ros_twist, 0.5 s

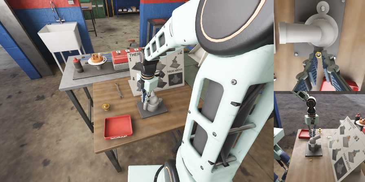R 420 76 961, 0 0 -100, -81 -59 0, 12. Base. Camera 2 134 1459, 71 -1 -71, -2 -100 0

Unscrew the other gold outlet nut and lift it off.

twist: {linear: {x: -0.004, y: -0.006, z: 0.012}, angular: {x: -0.01, y: 0.00, z: 1.16}}
gripper: {position: 0.000}
cmd_vel: {linear: {x: 0.000, y: 0.000}, angular: {z: 0.000}}
